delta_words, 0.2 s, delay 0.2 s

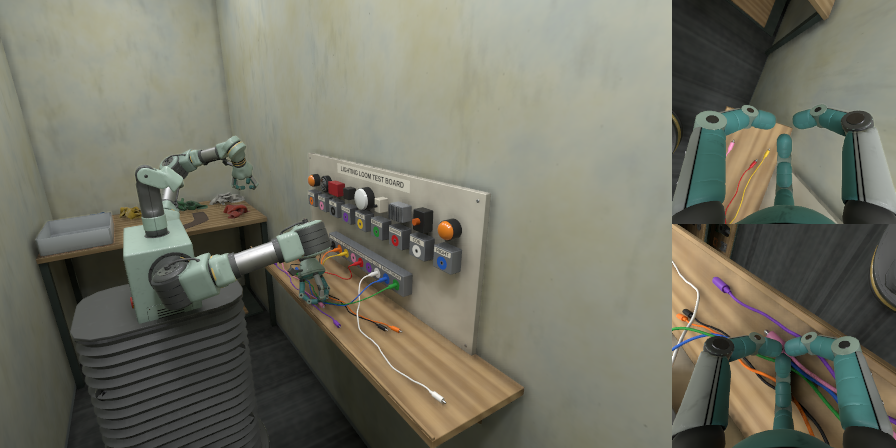R -77 633 1093, 25 81 -53, -35 59 73, 6, tips 0 -11 131, 9 5 133, -11 5 132. L -414 358 1671, 1 81 58, 1 -58 81, 22, tips 0 19 133, 16 -10 133, -17 -9 133. Base. Camera 640, -1 31 95, 100 4 0

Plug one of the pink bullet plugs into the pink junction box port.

R right 1 down 4 near 2 tipaway 0 close 6t500504498i492497495m506497495 L right 0 close 1t500500500i500500500m500500500 B500500500
